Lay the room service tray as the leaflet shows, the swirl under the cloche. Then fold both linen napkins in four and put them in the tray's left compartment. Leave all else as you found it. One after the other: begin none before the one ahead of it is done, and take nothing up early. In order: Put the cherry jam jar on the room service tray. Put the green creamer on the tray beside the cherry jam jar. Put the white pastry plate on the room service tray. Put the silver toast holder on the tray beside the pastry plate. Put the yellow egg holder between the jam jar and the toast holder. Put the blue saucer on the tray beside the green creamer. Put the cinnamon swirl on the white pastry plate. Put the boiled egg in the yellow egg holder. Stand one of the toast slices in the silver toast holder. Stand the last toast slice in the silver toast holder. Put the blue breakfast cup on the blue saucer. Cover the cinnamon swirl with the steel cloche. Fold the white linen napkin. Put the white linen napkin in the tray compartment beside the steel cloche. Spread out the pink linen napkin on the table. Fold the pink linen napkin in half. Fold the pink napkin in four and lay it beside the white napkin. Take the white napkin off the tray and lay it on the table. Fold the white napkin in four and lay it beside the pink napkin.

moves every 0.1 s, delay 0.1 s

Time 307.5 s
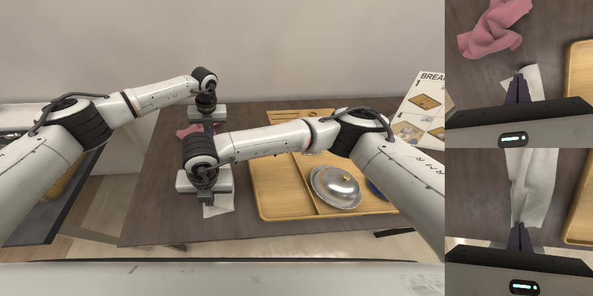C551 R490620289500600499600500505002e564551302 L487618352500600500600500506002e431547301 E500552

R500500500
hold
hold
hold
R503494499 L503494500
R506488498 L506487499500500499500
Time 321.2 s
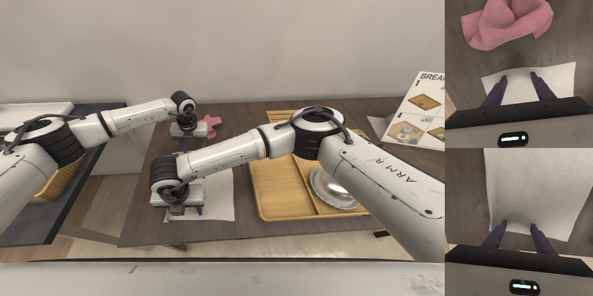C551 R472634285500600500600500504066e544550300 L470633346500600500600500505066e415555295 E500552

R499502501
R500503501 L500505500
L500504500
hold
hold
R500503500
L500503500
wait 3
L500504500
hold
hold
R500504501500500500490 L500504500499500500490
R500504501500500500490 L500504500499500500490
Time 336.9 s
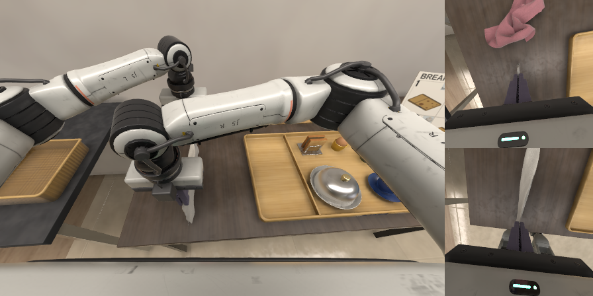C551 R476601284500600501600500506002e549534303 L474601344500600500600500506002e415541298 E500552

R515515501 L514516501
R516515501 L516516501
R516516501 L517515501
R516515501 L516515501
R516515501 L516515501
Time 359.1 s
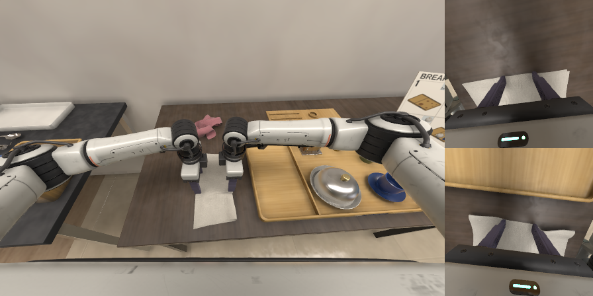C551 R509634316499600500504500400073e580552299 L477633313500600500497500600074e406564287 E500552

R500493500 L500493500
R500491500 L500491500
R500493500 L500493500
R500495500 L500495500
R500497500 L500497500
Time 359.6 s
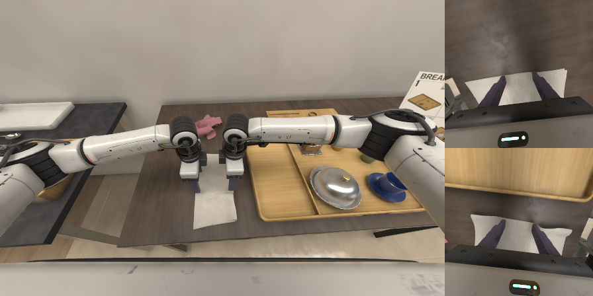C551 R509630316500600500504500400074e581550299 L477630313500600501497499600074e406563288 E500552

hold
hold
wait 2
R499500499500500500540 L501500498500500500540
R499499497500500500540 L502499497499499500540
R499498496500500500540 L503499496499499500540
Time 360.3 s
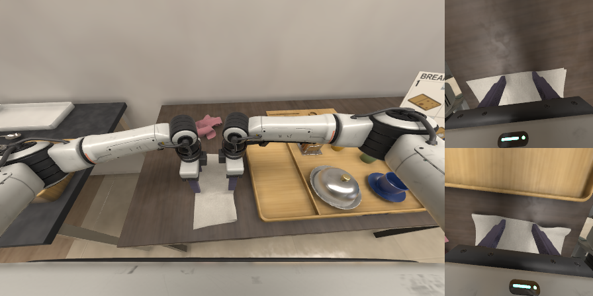C551 R508629315500600500504500400074e581550299 L477629312500600500496500600074e406563288 E500552

R499498495500500500540 L504499496500500500540
R499500495499500500532 L504500495500500500528
R499502495 L504501495
R499503496 L503503497
R499504498 L501504498
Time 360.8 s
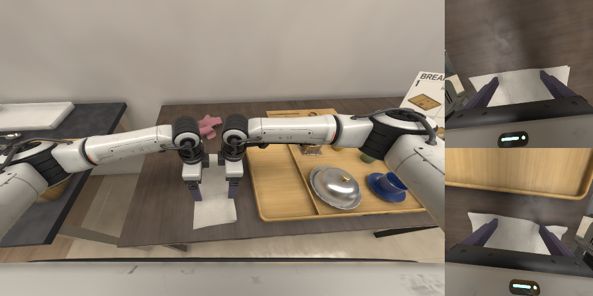C551 R508630312500600499504499400116e581550299 L479629310500600500496500600117e407563288 E500552

R500505500 L500505499
R500505500 L500505500
R500504500 L500504501
L500503500
R500501500
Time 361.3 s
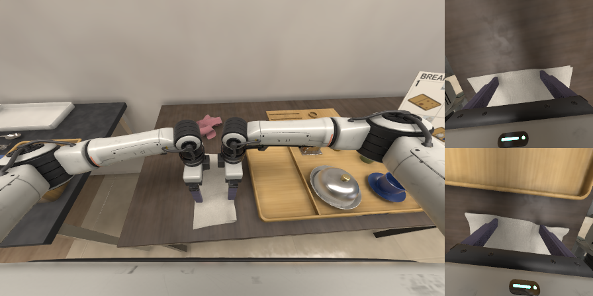C551 R508632312500600499504499400116e580552299 L479631310500600500496500600117e407564288 E500552

hold
hold
R500501500 L500500501
R500504500 L500503501
R500507500 L500507500
R500509500 L500509499
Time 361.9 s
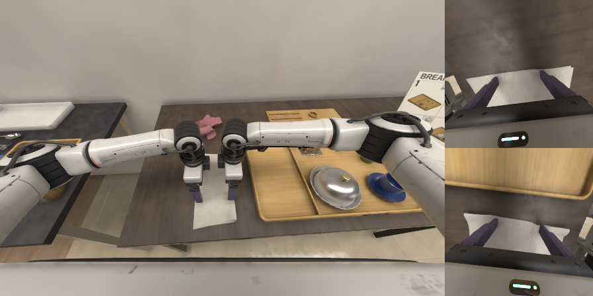C551 R508633312500600499504499400116e580552299 L479633310500600500496500600117e407565287 E500552

R500509500 L500508500
R500509500 L500509500
R500508500 L500508500
R500507500 L500506500
R500506500
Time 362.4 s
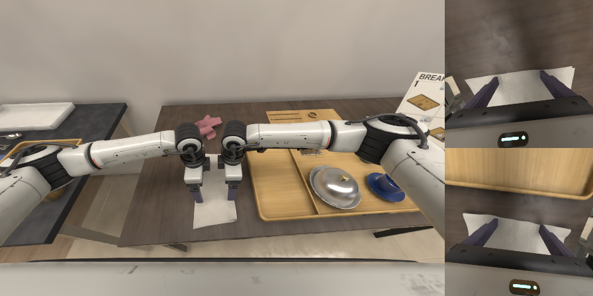C551 R508634313500600500504500400116e580553300 L479633311500600500496500600117e408565288 E500552

hold
R500505500 L500505500
hold
hold
hold
L500504500
hold
L500505500
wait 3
R500505500500500500490 L500505500499500499490
R500505500500500500490 L500505500499500499490
R500506500500500500490 L500506499500500500490
R501506500500500499490 L500505499499500500490
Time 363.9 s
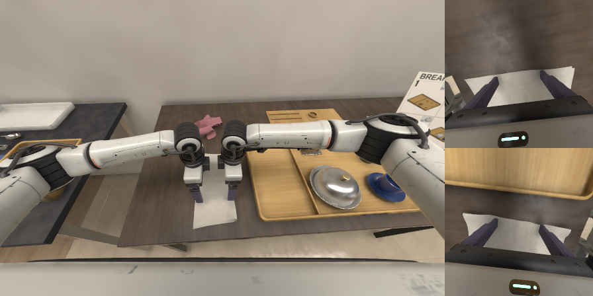C551 R508634313499600500504500400106e580553299 L479633311501600500496500600107e407565287 E500552

R501505500500500499490 L500505499499500500490
R501505500500500500490 L500506499500500500490
R501506500500500500490 L499506498499500500490
R501506500500500500490 L499506499499500500490
R501506500500501499490 L499506499500500500490
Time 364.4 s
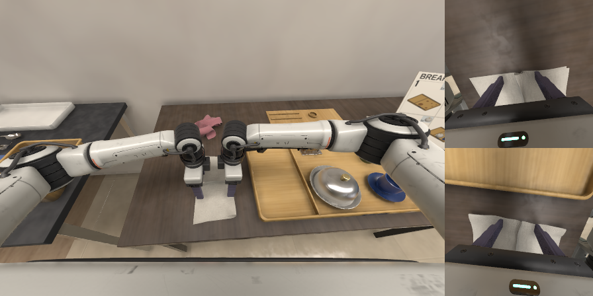C551 R507634313499600500504500400087e580553299 L479633311501600500495500600084e407565288 E500552

R501506500500501499490 L499506499499500500490
R501506500500500499490 L499506499499500500490
R501505500500500500490 L499506500500500501490
R501505500500500500490 L499506499499500501490
R501506500500500499490 L499506499499500500490
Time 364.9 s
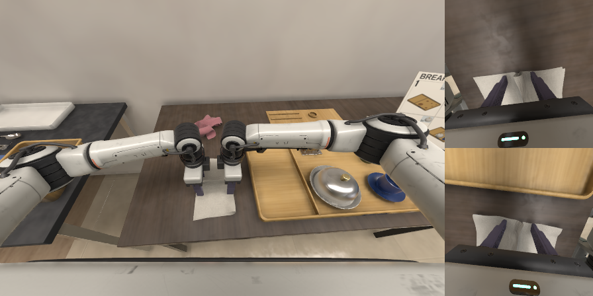C551 R508634313499600500504500400059e580553299 L479633311500600500496500600059e408565288 E500552

R501506500500500499490 L499506499500500500490
hold
hold
R502505501
hold
hold
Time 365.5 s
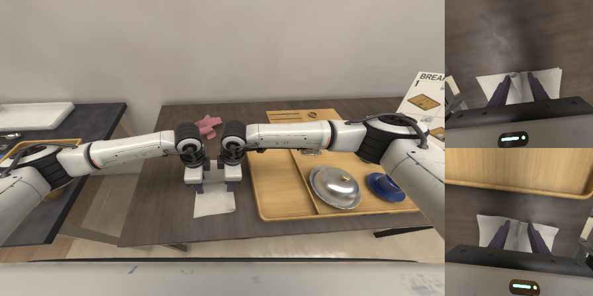C551 R507634313500600500504500400049e580553299 L479633311500600500496500600049e407565288 E500552

hold
R501506500
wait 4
R502505501500500500490 L499505499499500500490
R502505501500500500490 L499506499499500500490
R501506500500500499490 L499506499500500500490
L499506499500500500490
R502505500500501499490 L499506499499500500490
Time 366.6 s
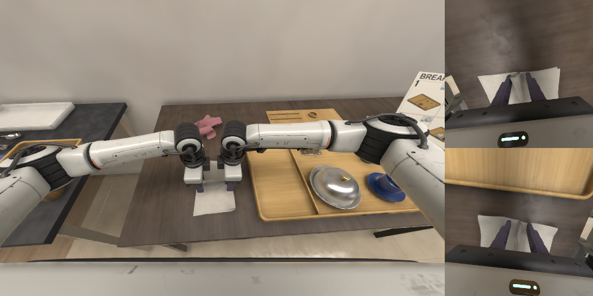C551 R507634313500600500504500400040e580553299 L479633310501600500496500600034e407566288 E500552

R502505501500501500490 L499506500499500500490
R502506501500500500490 L499506500500500501490
R502506501500500499490 L499506500500500501490
R502505500500500499490 L499506500499500500490
R502506500499500499490 L499506500499500500492
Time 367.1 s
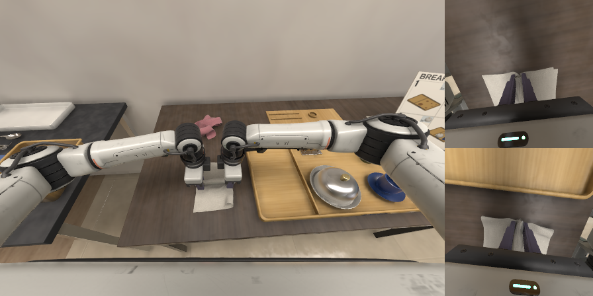C551 R507634313499600500504500400017e580553299 L480633310500600500496500600015e408566288 E500552

R502506500499500499492 L499506500500500500492
R502506500500500499493 L498506500500500500493
R502505500500500499495 L498506500500500500493
hold
R502506501
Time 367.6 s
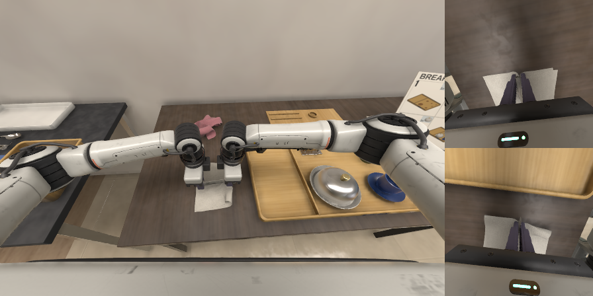C551 R507634313499600500504500400005e580553299 L480633310501600500496500600013e407566288 E500552

hold
hold
R502506500500501499490
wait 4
R503503500499500500500 L498504500
R503501500 L498501500499500500500
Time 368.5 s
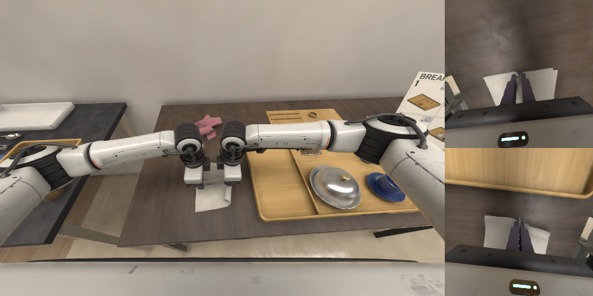C551 R507634313500600500504500400003e580553299 L480633310501600500496500600013e407566288 E500552

R503497500499500500500 L498497500
R503492500500500500500 L498493501500500499500
R502488501500500501500 L499489501
R502487501 L498487500500500499500
R502488500500500501500 L498488500
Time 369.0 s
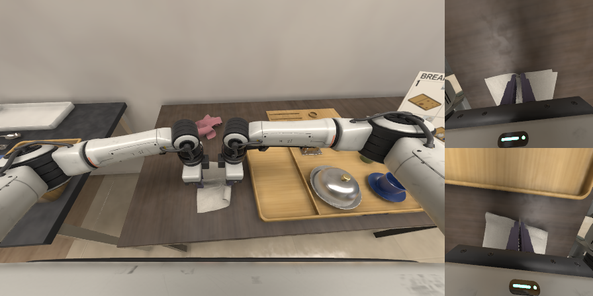C551 R508629312497600499504500400003e582551299 L479629310503600500496500600013e406564287 E500552

R502489499500501501500 L498489501500500499500
R503490500500501501500 L498490501
R503491501 L498492500
R503493501499500500500 L498494500499500500500
R503495500499500500500 L497495501
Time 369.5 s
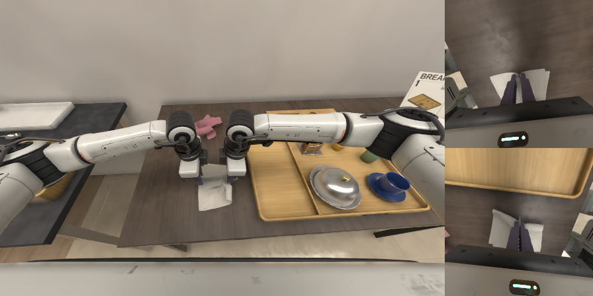C551 R508624312495600500504500400003e584549299 L480624310504600500496500600013e405562288 E500552

R503497500500500500500 L497497501500500500500
hold
hold
hold
R502496501 L497496500
R502490501 L497490500
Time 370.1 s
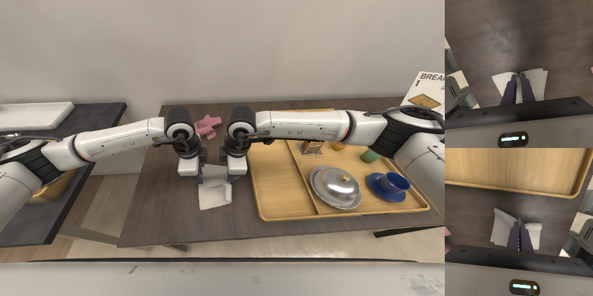C551 R508623312495600499504499400003e584548299 L480622311505600500496501600013e405561288 E500552

R502486502 L497486501
R502483502 L498484501500500500500
R502481502501501500500 L498481502
R502479503 L498479502
R502479503 L498479502
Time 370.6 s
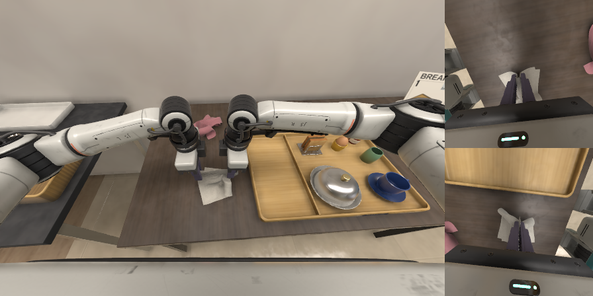C551 R507614313494600500504500400003e585544300 L479614311505600500496500600013e405557289 E500552

R502479503 L498479503
R502479503 L498480502500500500500
R502480503 L498480503
R501481502 L497481502
R501483502 L497483502
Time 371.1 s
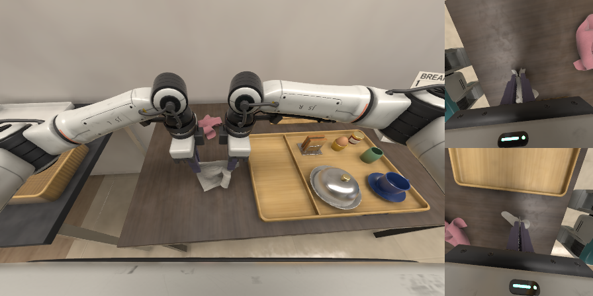C551 R507603314494600500503500400003e584538300 L479603313506600500496500600013e406552291 E500552

R502485502 L498486502e499488503
R502487502500500500500 L498488502e498486503
R502490501 L498490501e498487502
R502492501 L498492501e497488501
R502495501 L498495501
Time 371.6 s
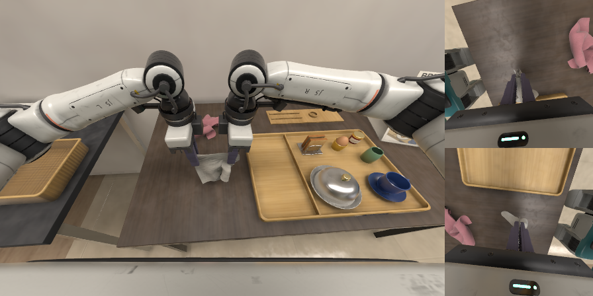C551 R507596315494600500503500400003e584535300 L479595313506600500496500600013e405546293 E500552

hold
hold
hold
hold
hold
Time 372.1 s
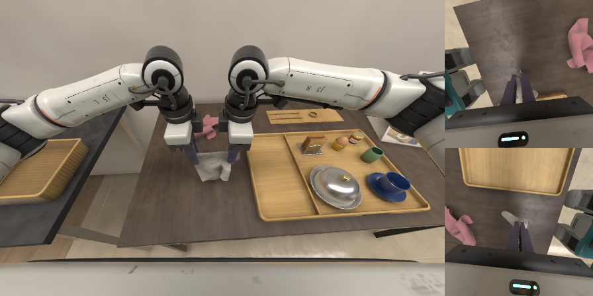C551 R507595315494600500503500400003e584535301 L479595313506600500496500600013e405545293 E500552

hold
hold
B500500498
B500500489
B500500474
